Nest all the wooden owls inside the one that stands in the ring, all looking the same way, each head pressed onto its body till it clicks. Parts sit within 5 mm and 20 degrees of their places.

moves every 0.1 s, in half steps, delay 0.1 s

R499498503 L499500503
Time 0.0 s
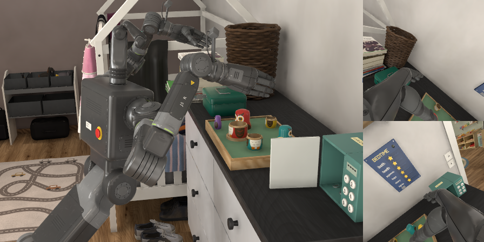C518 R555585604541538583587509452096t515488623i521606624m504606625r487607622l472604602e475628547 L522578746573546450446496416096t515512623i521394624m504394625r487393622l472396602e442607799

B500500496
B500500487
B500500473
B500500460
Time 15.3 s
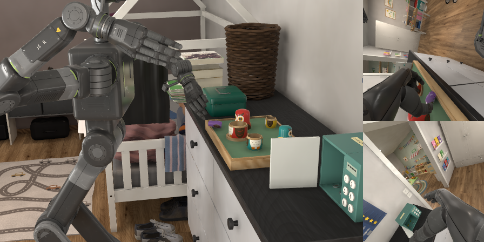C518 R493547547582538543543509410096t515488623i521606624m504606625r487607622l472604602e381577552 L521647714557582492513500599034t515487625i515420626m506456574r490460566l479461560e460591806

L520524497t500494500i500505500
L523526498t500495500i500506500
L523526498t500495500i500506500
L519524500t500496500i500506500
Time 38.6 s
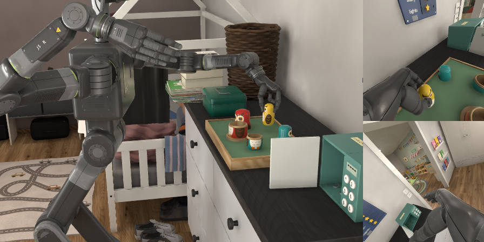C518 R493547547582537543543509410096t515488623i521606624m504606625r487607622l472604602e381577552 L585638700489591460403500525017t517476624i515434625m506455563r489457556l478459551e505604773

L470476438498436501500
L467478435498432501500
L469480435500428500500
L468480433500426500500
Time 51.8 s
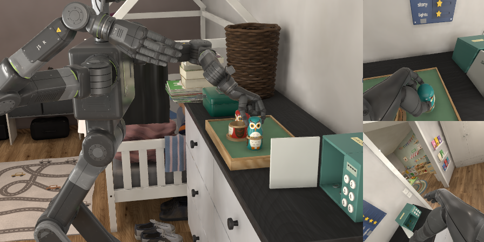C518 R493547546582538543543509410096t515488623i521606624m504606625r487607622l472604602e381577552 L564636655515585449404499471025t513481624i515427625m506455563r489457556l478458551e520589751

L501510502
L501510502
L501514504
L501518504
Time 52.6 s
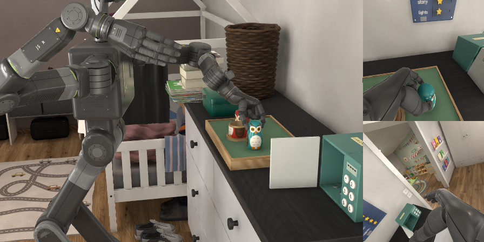C518 R492547546582537543543509410096t515488623i521606624m504606625r487607622l472604602e381577552 L564640655516584449404500471025t517481624i516427625m506455563r489457556l478458551e519592751

L503536501e501510496
L503534501
L501522502
hold
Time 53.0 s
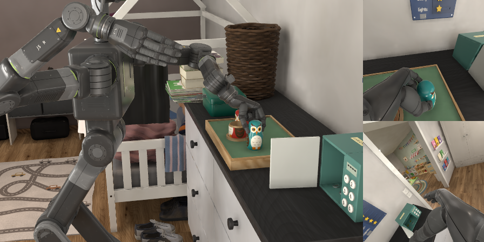C518 R493547546582537543543509410096t515488623i521606624m504606625r487607622l472604602e381577552 L564643655516584449404500471025t517481624i516427625m506455563r489457556l478458551e519594750

hold
hold
hold
L501508502
L501500504501502502500
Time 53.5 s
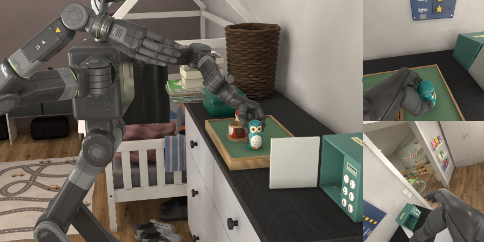C518 R493547546582537543543509410096t515488623i521606624m504606625r487607622l472604602e381577552 L564643655516584449404501471025t517481624i516427625m506455563r489457556l478458551e519594750

L501488504501512502500
L501474508501524502500
L498454520501542502500
L495442534501558502500e476444565
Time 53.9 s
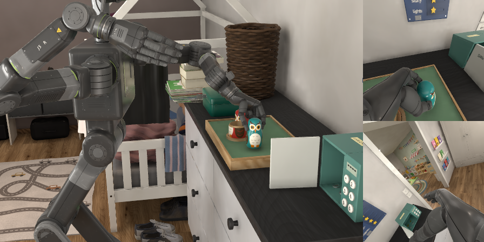C518 R493547546582538543543509410096t515488623i521606624m504606625r487607622l472604602e381577552 L564640656509585448402500482025t515481624i515427625m506455563r489457556l478458551e519592753

L491440541498564501500e470440567
L490446544498562501500t505458484i507542482
L490452546498558501500
L490458546498554501500
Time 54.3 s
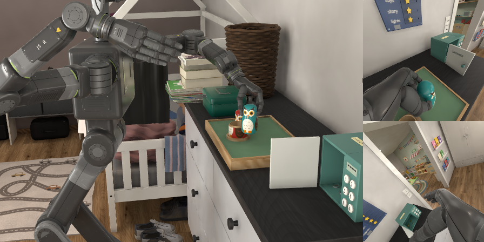C518 R493547547582538543543509410096t515488623i521606624m504606625r487607622l472604602e381577552 L561629664485585449403499526025t515481624i514427625m506455563r489457556l478458551e513581766

L490462546498554501500e480514533
L485468554500562500500e486544522
L479476562500568500500
L480496560498568501500
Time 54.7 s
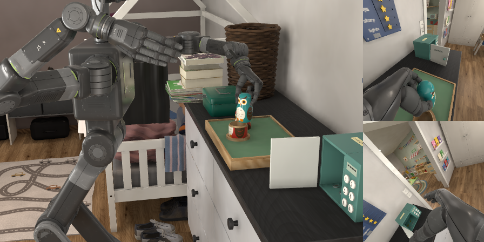C518 R493547546582537543543509410096t515488623i521606624m504606625r487607622l472604602e381577552 L557622675466585460422499563025t516481624i514427625m506455563r489457556l478458551e509583773

L485518550498564501500
L489532529498552501500
L496528512498534501500
L499518504501518502500
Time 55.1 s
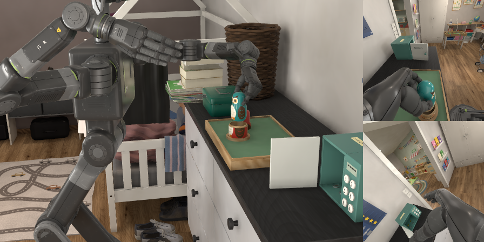C518 R493547547582538543543509410096t515488623i521606624m504606625r487607622l472604602e381577552 L554625684453585475453500588025t516481624i514427625m506455563r489457556l478458551e510591771

L501506502
hold
hold
L501502502500508500500
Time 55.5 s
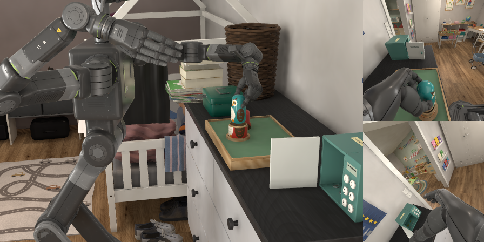C518 R493547546582538543543509410096t515488623i521606624m504606625r487607622l472604602e381577552 L554627684451584477457499590025t516481624i514427625m506455563r489457556l478458551e511592769

L500504500498514501500
L501506497498516501500
L500506500498514501500
L501512502
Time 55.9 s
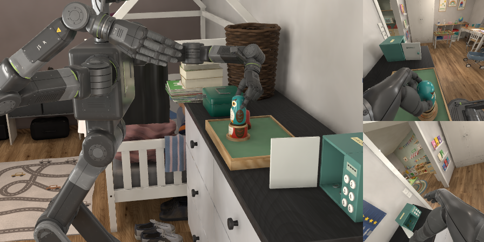C518 R493547546582538543543509410096t515488623i521606624m504606625r487607622l472604602e381577552 L553628683449584481466500594025t516481624i514427625m506455563r489457556l478458551e513593766

L501520504500502500500
L501526504e501506497
L501530502t503458484e501506497
L501532502
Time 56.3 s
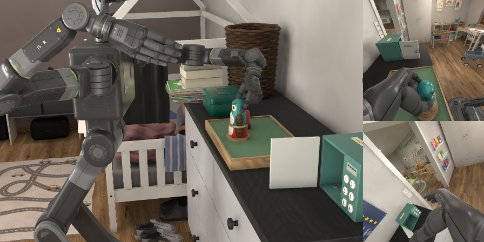C518 R493547546582538543543509410096t515488623i521606624m504606625r487607622l472604602e381577552 L553632684449584482468500595025t516481624i514427625m506455563r489457556l478458551e513595764

L501534502
L501528502
L501524502
L501518502
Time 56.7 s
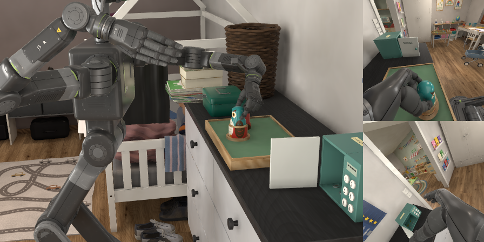C518 R493547546582538543543509410096t515488623i521606624m504606625r487607622l472604602e381577552 L553639684449584482468500595025t516481624i514427625m506455563r489457556l478458551e513598764

L501512502
L501510502
L501510502
Lt502458484
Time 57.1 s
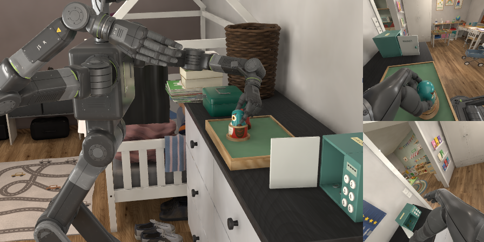C518 R493547546582538543543509410096t515488623i521606624m504606625r487607622l472604602e381577552 L553642684449584482468500595025t516481624i514427625m506455563r489457556l478458551e513599764

hold
hold
L501502502t501467490i506533489
L501500502t500488498i502512498
Lt500501500i498500500
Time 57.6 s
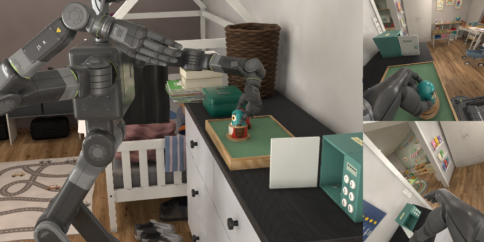C518 R493547546582538543543509410096t515488623i521606624m504606625r487607622l472604602e381577552 L554642684449584482468500595025t515481624i518427626m506455563r489457556l478458551e513600764

L501498502t501502500i495499499
Lt501502500i498499500
L501498504t501501500i500498500
L503492509500490500500t501505500i500495500m500500502r500501501l500501501
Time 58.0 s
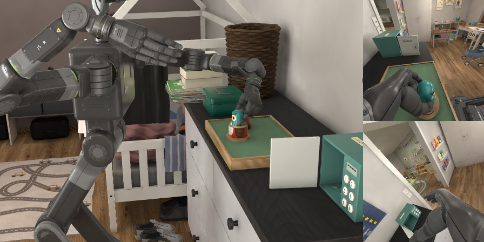C518 R493547546582538543543509410096t515488623i521606624m504606625r487607622l472604602e381577552 L553641683449584482468500595029t516484624i514424625m506455563r489457556l478458551e513599764

L505484520500476500500t500509500i501488500m500501506r500500503l500501504
L507478538500458500500t499513500i500485500r500501504l500501503
L506478555500444500500t499514500i501484500m500500506l501502504e445474585
L507482568500434500500t499509500i500492500m500500506r501503504l501502503e432468591
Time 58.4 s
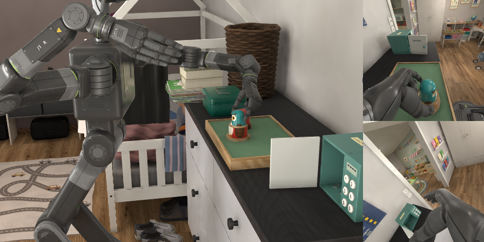C518 R493547546582538543543509410096t515488623i521606624m504606625r487607622l472604602e381577552 L555638688454584472448500586046t516494625i514411626m506456568r490458559l478460555e509598771

L507484569500430500500r500502504l501501503
L507490569500428500500m500500503
L507492569500428500500r500500502l501500502
L505496570498428501500m500500501r500500502
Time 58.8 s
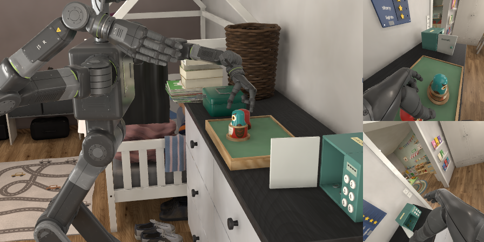C518 R493547547582538543543509410096t515488623i521606624m504606625r487607622l472604602e381577552 L557636702473585454413500550055t515501625i515405626m506456573r490460564l478461558e494592788

L506498566498432501500
L506502561498434501500r500500502l500500501
L506504553500442500500
L507508538500456500500
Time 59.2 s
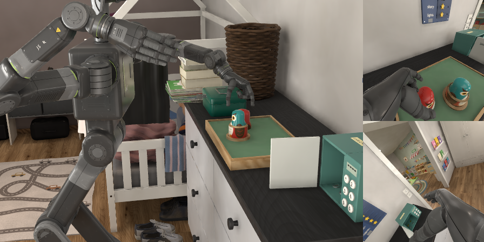C518 R493547547582537543543509410096t515488623i521606624m504606625r487607622l472604602e381577552 L558635715498584446400500504055t515501625i515405626m506456574r490460566l479461559e481588798

L506508523500470500500
L506506511500486500500
hold
hold
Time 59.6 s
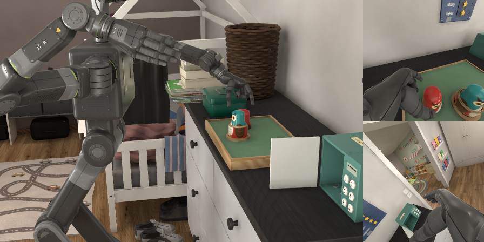C518 R493547547582538543543509410096t515488623i521606624m504606625r487607622l472604602e381577552 L559637719508584446401501486055t515501625i515405626m506456574r490460566l479461560e478589799

hold
hold
hold
L502500499
L504500499
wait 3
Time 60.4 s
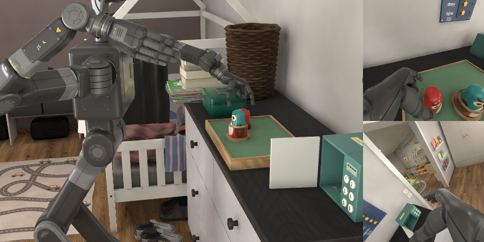C518 R493547547582538543543509410096t515488623i521606624m504606625r487607622l472604602e381577552 L560637719508584446401501486055t515501625i515405626m506456574r490460566l479461560e478589799

L502510495t500496500i500504500
L502520489
L505528483501498502500t500496500i500504500
L507530483t500496500i500504500e519508489
L505528483t500496500i500504500e518506490
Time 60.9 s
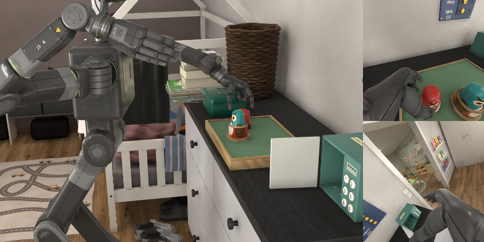C518 R493547547582538543543509410096t515488623i521606624m504606625r487607622l472604602e381577552 L560640717508584447401500486050t515497625i515409626m506456574r490460566l479461560e480590798

L503522484t500496500i500504500
L502518489498500501500t500496500i500504500
L504512492t500496500i500504500
Lt500496500i500504500
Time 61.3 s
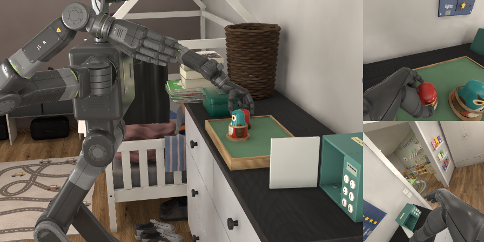C518 R493547547582538543543509410096t515488623i521606624m504606625r487607622l472604602e381577552 L560645713508584446401500485043t515493625i515414626m506456574r490460566l479461560e483592796

Lt500497500i500504500
Lt500497500i500505500
Lt500497500i500505500
Lt501494500i501507500
Lt502477497i503523496m500500498r500499498l500499498
Lt503461490i505537489m500500497r500500497l501500497
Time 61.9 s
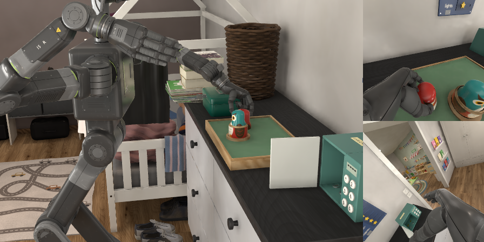C518 R493547547582538543543509410096t515488623i521606624m504606625r487607622l472604602e381577552 L560646713508584446401500485036t515489625i515420626m506456574r490460566l479461560e484592796

L502490499500502500500t503456487i505541485l501499497
L501470497500508500500t504455486i505543484m500500497r500500497l501499497
L501440489500514500500m500500497r500500497
L498410477500522500500m500500497l500500498
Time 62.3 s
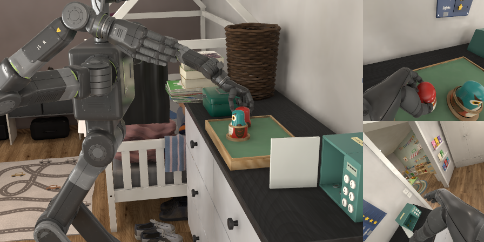C518 R493547547582538543543509410096t515488623i521606624m504606625r487607622l472604602e381577552 L560642713506584446401500489033t515487625i513421625m506456570r490460562l479460556e483591796

L496392459500528500500m500500497r500500497l500500498
L493390443500532500500e530454483
L488396430500532500500m500500497r500499497l500499498e540458474
L486402418500532500500e548462462
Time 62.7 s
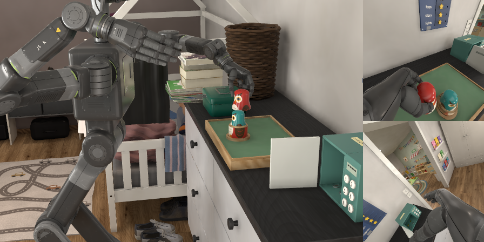C518 R493547547582538543543509410096t515488623i521606624m504606625r487607622l472604602e381577552 L558621703495584446400500509033t516487625i513421625m506456567r490460559l479460554e487584795

L483436415501532502500t502456485m500500497r500499498l500499498
L485488420501528502500
L490528442498522501500
L496540472498516501500t501457486i508545484m500499499r499499499l500499499
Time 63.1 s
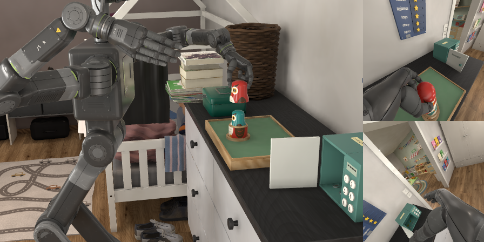C518 R493547546582537543543509410096t515488623i521606624m504606625r487607622l472604602e381577552 L554611686484584449405499530033t516486624i513420625m507456564r490459557l478459552e497578787

L501532496498510501500
L501516504
Lr500498499
hold
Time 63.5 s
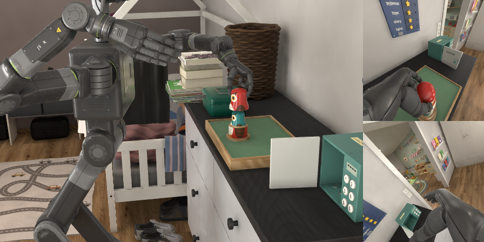C518 R493547547582538543543509410096t515488623i521606624m504606625r487607622l472604602e381577552 L553617684480584449407499536033t514486624i514420625m506455563r490458556l478458551e499582785

hold
L500504500500508500500
L499510498500516500500
L500518500498512501500
L503522501
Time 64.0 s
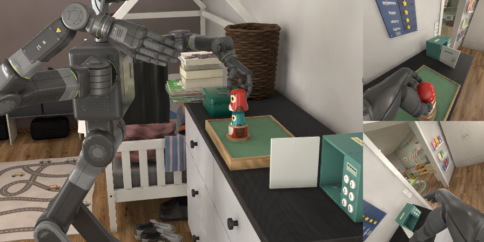C518 R493547546582538543543509410096t515488623i521606624m504606625r487607622l472604602e381577552 L553618684477584450409499541033t514486624i514420625m506455563r490457556l478458551e499583784

L501530502
L501534502
L501536502
L503536501e500506500
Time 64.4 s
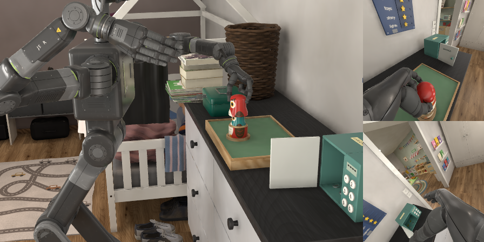C518 R493547546582538543543509410096t515488623i521606624m504606625r487607622l472604602e381577552 L553624684476583450409500542033t514486624i514420625m506455563r490457556l478458551e499586784

L503534501
L503526501
L501520502
L501514502
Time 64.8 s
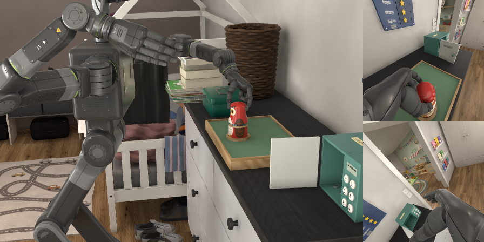C518 R493547546582538543543509410096t515488623i521606624m504606625r487607622l472604602e381577552 L553630684476583450409500542033t514486624i514420625m506455563r490457556l478458551e499587784

L501510502
L503510501
L503512501
L503514501
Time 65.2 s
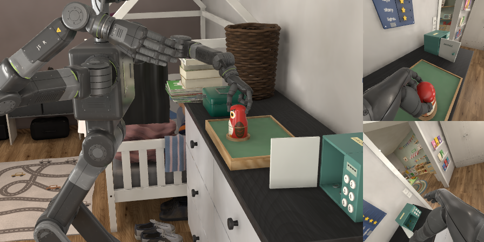C518 R493547546582538543543509410096t515488623i521606624m504606625r487607622l472604602e381577552 L553633684476583450409500542033t514486624i514420625m506455563r490457556l478458551e499589784

L501518502
L501524502
L503530501
L501534502503500501500
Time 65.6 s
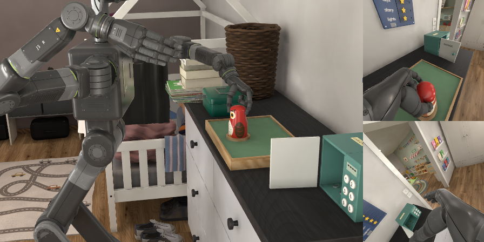C518 R492547547582537543543509410096t515488623i521606624m504606625r487607622l472604602e381577552 L553634684477583449409501542033t516486624i515420625m506455563r490457556l478458551e499589784

L501538502t503457485i506544484
L499536503
L498540501
L498546501
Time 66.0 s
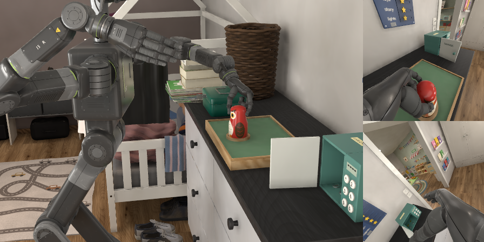C518 R492547547582537543543509410096t515488623i521606624m504606625r487607622l472604602e382577552 L553636684478583449409502542034t518487624i515421625m507455562r490457556l478458551e499590784

L496548501
L496548499
L495544498
hold
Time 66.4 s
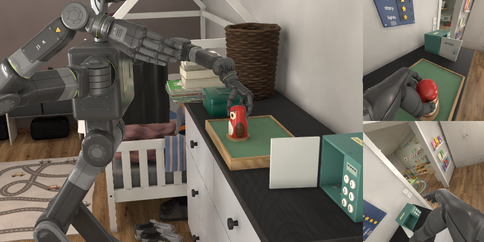C518 R493547547582537543543509410096t515488623i521606624m504606625r487607622l472604602e382577552 L554638684478583449409502542035t521489624i516423624m507454560r490457556l478458551e499592784

hold
hold
hold
L495532498
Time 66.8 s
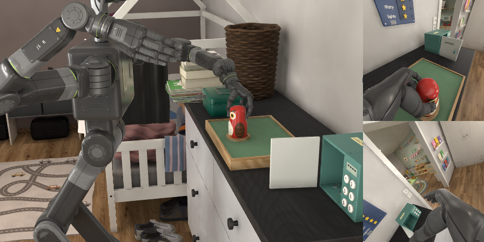C518 R493547547582537543543508410096t515488623i521606624m504606625r487607622l472604602e382577552 L554639684478583449409502542035t523489624i516423624m506454560r490457556l478458551e499592784

Lt498461490i504535489m500500502
L496520499t498483498i501516498m500500501
L496510499t500501500i501500500m500499500
L496502499i501499500m500500499
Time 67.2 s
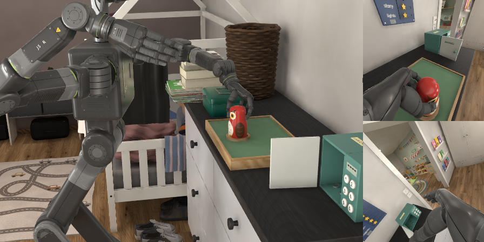C518 R493547547582538543543509410096t515488623i521606624m504606625r487607622l472604602e382577552 L553639684478583449409501542035t524489624i514423624m506455561r490457556l478458551e499592784

L496496499t499502500i501499500
L497494499t499502500i500499500
L500494500t499504499i500496500m500501502r500501501l500500501
L501484504t495508500i499489501m500501505r500502504l500502503
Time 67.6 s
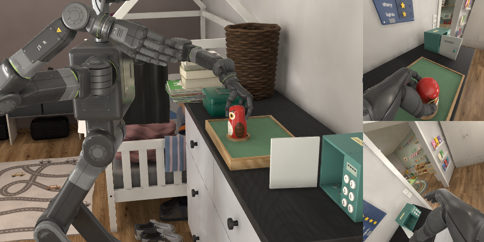C518 R493547546582538543543509410096t515488623i521606624m504606625r487607622l472604602e381577552 L553639684477584450409500542039t523492624i516420624m506454560r490457556l478458551e499592784

L501470508t494510500i500484501m500501506r500501503l501503504
L496446514t494512500i500483500m500502508r500502506l501501503
L490426520t496513499i500485498m500502508r500501504l501502503e483464519
L482412527t498511499m500500506r500500504l501502503e476460523
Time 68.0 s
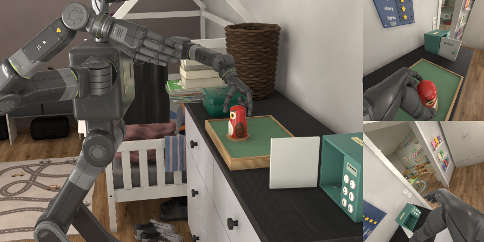C518 R493547546582538543543509410096t515488623i521606624m504606625r487607622l472604602e381577552 L552633685477584450409500542057t518502624i515404625m506456567r490458560l478460554e498589785

L476410529t499506499i500495499m500499504r500500503l501502503e472460524
L472414529l500500502e471470525
L473424526r500500502e474478522
L478444522r500500502l500499501e479486514
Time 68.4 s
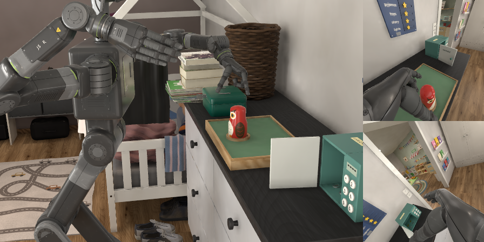C518 R493547546582537543543509410096t515488623i521606624m504606625r487607622l472604602e381577552 L547614691477584450409500542072t516512623i515394624m506456574r490459564l479462558e493581790

L486460515e486488509
L494482508l500499501e493494505
L501492502l500500501e498494501
hold
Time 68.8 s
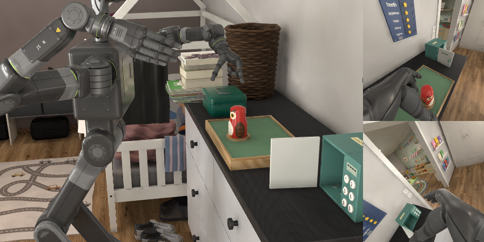C518 R493547547582537543543509410096t515488623i521606624m504606625r487607622l472604602e381577552 L544606694477584450409500542072t515512623i515394624m506456574r490459566l479461559e489579793

hold
hold
hold
hold
